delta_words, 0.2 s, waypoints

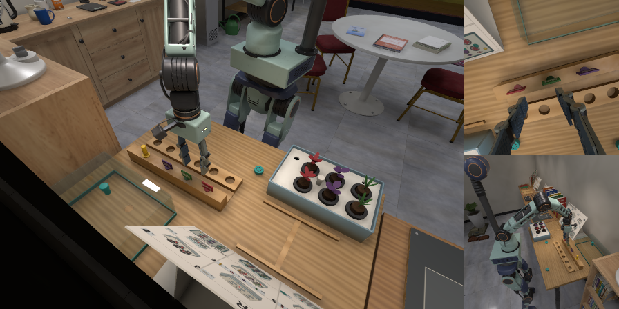R -96 516 449, 1 100 0, -85 1 53, 57. Camera 644, 2 73 69, 100 -3 0

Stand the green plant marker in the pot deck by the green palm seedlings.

R left 27 down 7 near 2 tipaway 0
